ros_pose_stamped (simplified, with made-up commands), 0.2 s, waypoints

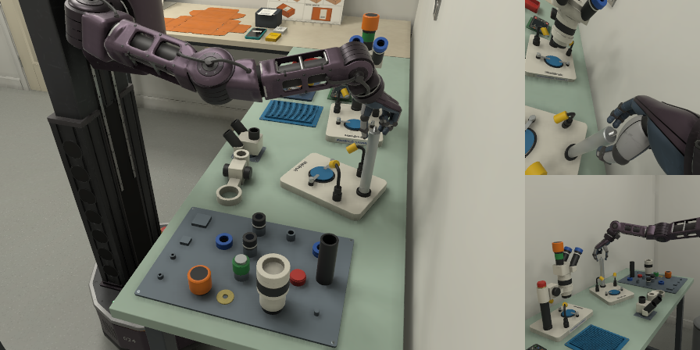R 684 -77 191, 0 0 -100, 71 71 0, 37, tips 12 14 105, 20 64 105, 5 65 106, -8 34 55, -18 33 50. Base. Camera 672 -918 651, -23 78 -59, 96 28 0
pose: {position: {x: 0.6837, y: -0.0773, z: 0.1907}, orientation: {x: -0.383, y: -0.924, z: 0.001, w: 0.001}}
gripper: {position: 0.0372}
thumb: {thumb_x: 0.0123, thumb_y: 0.0144, thumb_z: 0.1045}
index: {index_x: 0.0196, index_y: 0.0640, index_z: 0.1055}
middle: {middle_x: 0.0051, middle_y: 0.0645, middle_z: 0.1056}
ring: {ring_x: -0.0080, ring_y: 0.0337, ring_z: 0.0549}
little: {little_x: -0.0182, little_y: 0.0326, little_z: 0.0500}
base: {forward: 0.0000, left: 0.0000, turn_left: 0.000}

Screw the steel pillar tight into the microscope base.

pose: {position: {x: 0.6837, y: -0.0777, z: 0.1849}, orientation: {x: -0.383, y: -0.924, z: 0.001, w: 0.001}}
gripper: {position: 0.0273}
thumb: {thumb_x: 0.0133, thumb_y: 0.0234, thumb_z: 0.1025}
index: {index_x: 0.0196, index_y: 0.0580, index_z: 0.1045}
middle: {middle_x: 0.0051, middle_y: 0.0585, middle_z: 0.1036}
ring: {ring_x: -0.0080, ring_y: 0.0337, ring_z: 0.0545}
little: {little_x: -0.0181, little_y: 0.0331, little_z: 0.0496}
base: {forward: -0.0001, left: 0.0001, turn_left: 0.000}
